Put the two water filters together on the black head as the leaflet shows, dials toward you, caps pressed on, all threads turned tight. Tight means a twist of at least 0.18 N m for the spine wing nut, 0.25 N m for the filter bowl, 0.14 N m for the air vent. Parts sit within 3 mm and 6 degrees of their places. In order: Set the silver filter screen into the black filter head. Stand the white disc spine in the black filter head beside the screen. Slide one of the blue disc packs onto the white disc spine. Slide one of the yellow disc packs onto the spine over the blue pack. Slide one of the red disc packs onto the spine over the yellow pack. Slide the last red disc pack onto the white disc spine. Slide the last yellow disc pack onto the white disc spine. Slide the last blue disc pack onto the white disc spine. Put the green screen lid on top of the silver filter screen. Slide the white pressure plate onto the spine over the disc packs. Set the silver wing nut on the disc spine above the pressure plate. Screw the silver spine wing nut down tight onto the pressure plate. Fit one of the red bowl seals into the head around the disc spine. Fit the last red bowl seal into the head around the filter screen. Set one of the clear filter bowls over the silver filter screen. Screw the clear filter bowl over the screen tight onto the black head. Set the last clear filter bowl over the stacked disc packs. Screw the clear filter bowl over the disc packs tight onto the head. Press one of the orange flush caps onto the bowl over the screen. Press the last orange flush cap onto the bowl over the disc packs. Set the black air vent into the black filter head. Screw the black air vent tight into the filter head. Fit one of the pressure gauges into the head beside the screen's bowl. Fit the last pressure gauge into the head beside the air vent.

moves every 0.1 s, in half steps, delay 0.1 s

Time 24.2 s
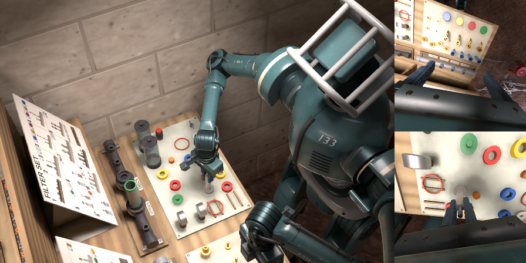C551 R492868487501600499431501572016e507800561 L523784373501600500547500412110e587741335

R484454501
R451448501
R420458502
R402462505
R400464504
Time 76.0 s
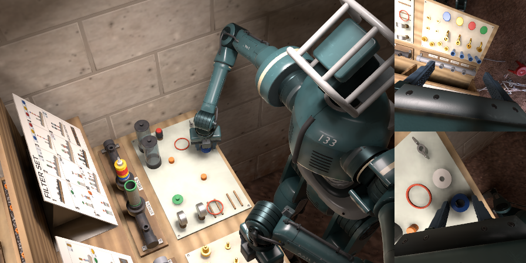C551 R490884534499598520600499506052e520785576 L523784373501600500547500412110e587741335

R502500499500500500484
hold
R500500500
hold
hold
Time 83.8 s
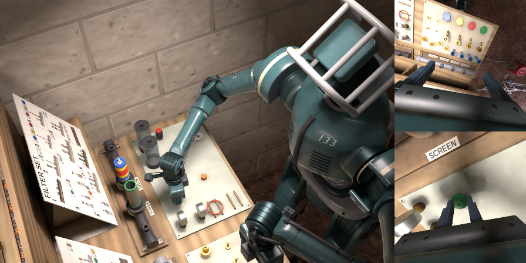C551 R464882477501600499476501597030e501811541 L523784373500600500547500412110e587741335

hold
hold
hold
hold
hold
R500472500e502496506
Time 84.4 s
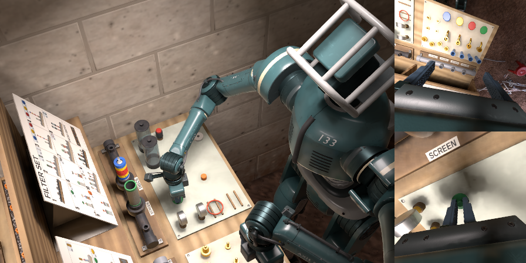C551 R464882477501600499476501597013e501811541 L523784373501600500547500412110e587741335

R500440500
R500412500
R500400500
R497390499500498500500
R492390498500496500500
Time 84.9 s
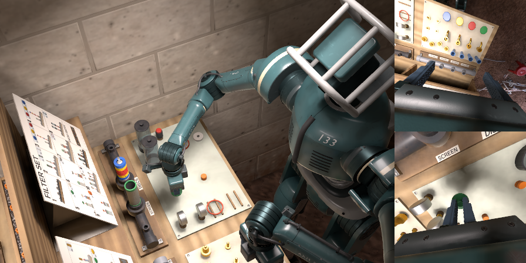C551 R464866477501600499476501597013e499807544 L523784373501600500547500412110e587740335

R476398492500488500500
R456406484500482500500
R437420477502472499500
R424436471502466499500e451460451
R416448471500464500500e451456448
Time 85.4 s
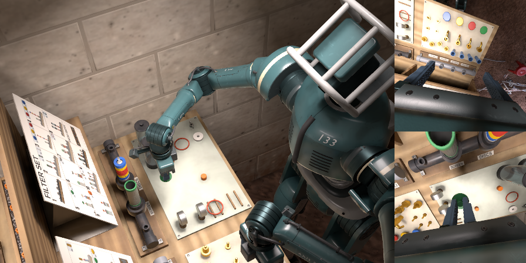C551 R456840474501600499463501593013e490799540 L523784373501600500547500412110e587740335

R414452471500464500500
R415456470500462500500
R418460470500464500500
R441488479500474500500
R466516489498486501500
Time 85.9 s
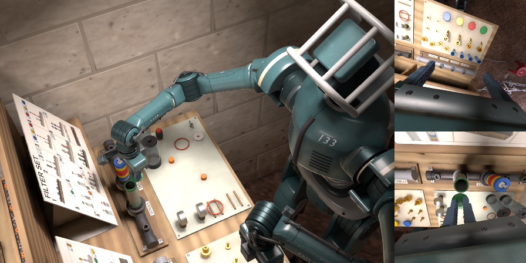C551 R434827466502600499435502576013e479788525 L523784373500600500547500412110e587740335

R486524497499494503500
hold
hold
R502500499500500500500
R500502500
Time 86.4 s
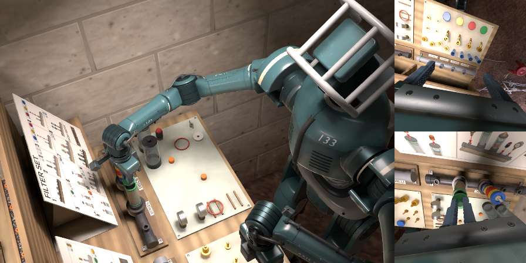C551 R430830464501600499430501571013e478788521 L523784373500600500547500412110e587740335

R500512500
R500522500
R500526500
R498522501
R500518500
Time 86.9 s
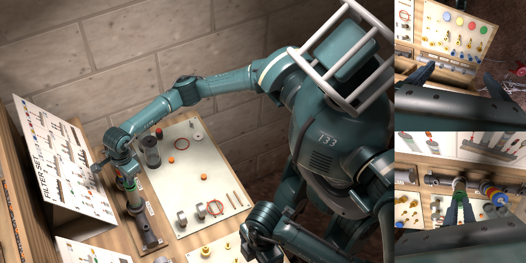C551 R430834464501600499430501571013e479789521 L523784373501600500547500412110e587741335

R500514500
R500508500
R500504500
hold
hold
R500502500502500499517
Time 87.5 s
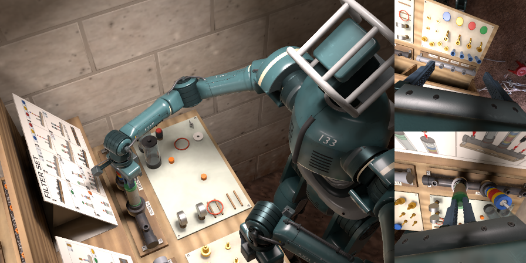C551 R430837464501600499430501571013e479790521 L523784373500600500547500412110e587741335

hold
R500500500500500500500
hold
hold
hold
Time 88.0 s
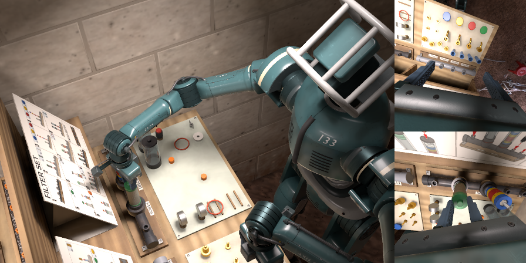C551 R430837464501600499430501571030e479790521 L523784373501600500547500412110e587741335

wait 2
R501472504500500500522
R507448514
R526460543
R547498572500498500500
R558528591
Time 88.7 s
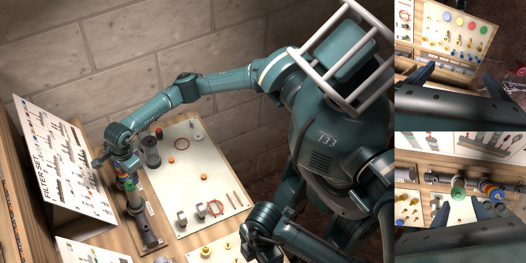C551 R432830468501600499430501571052e479788526 L523784372501600500547500412110e587740335

R558540591500496500500
R560546590
R560544590
R560544590499498498500
R560546590499496498500
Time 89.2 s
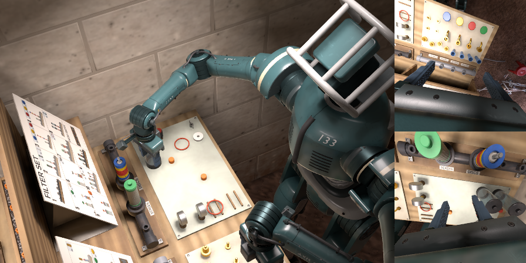C551 R447839491500600499428501570052e492788553 L523784373501600500547500412110e587741335

R558544588500496500500
R557544587502496499500
R557544590
R557544590499498498500
R557544590500498500500
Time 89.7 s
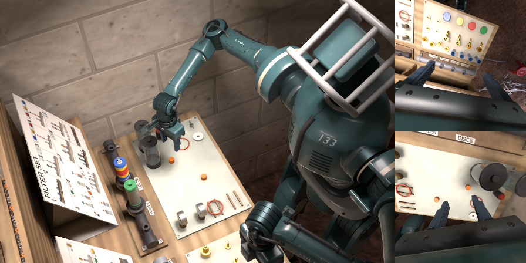C551 R462851515500600499427501568052e506772572 L523784373501600500547500412110e587741335

R558544588500496500500
R560544590
R556546588
R550556580498498501500
R541566566
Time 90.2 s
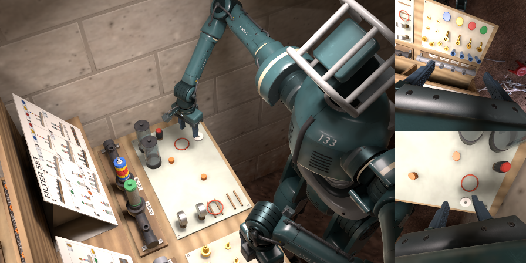C551 R476863538500600499425500567052e513753576 L523784373501600500547500412110e587741335

R528566542
R511558517
R502534503
R500512500
hold
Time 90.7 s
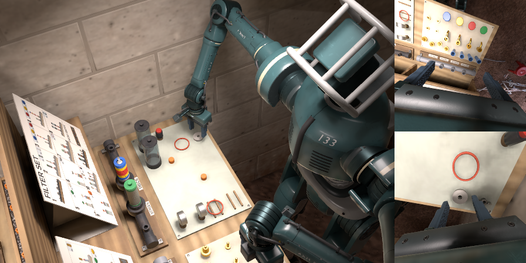C551 R483877548500600499425501566052e512758576 L523784373501600500547500412110e587741335

hold
R499516498
R499532498
R499536498
R500530500
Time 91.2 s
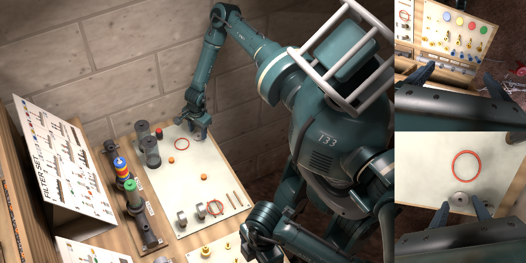C551 R483882548500600499425500566052e512761576 L523784373501600500547500412110e587741335

R500518500
hold
hold
R500498500500500500484
hold
hold
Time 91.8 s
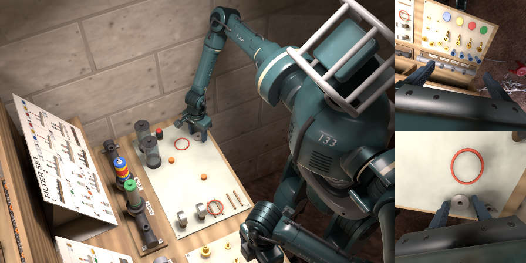C551 R483885548499600499425500566051e511765576 L523784373501600500547500412110e587741335

hold
hold
hold
R500472500500500500497
R497442499
R491414494
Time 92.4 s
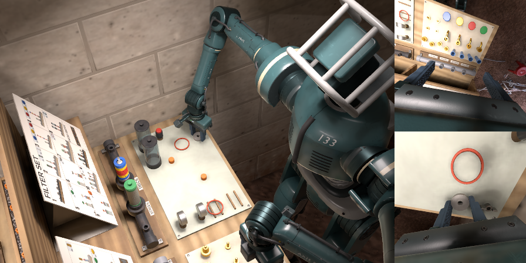C551 R483883548500600499425500566039e511763576 L523784373501600500547500412110e587741335

R486404486
R470406472
R454416459499502498500
R438434445
R428448438500502500500
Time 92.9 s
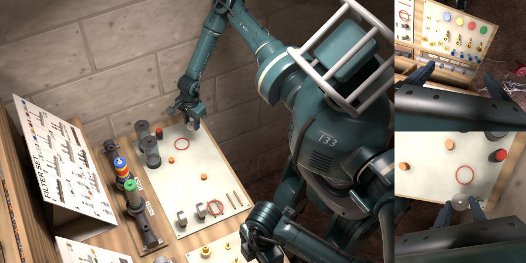C551 R476860542499600499425500566039e514748576 L523784373501600500547500412110e587741335

R424458433500502500500
R423458434500504500500
R423460434
R423458434501504502500
R423460434
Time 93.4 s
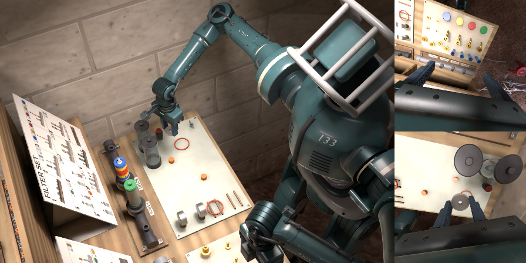C551 R457847525500600498427501568039e509765574 L523784373500600500547500412110e587741335

R423458434500504500500
R424458435
R423458434500504500500
R424460433
R424460433501502502500
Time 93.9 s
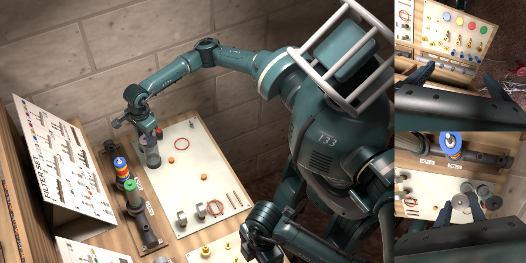C551 R437836508501600498428502570039e495786557 L523784373500600500547500412110e587740335

R424460435501502502500
R428464438501504502500
R449490455
R471518474
R488524493
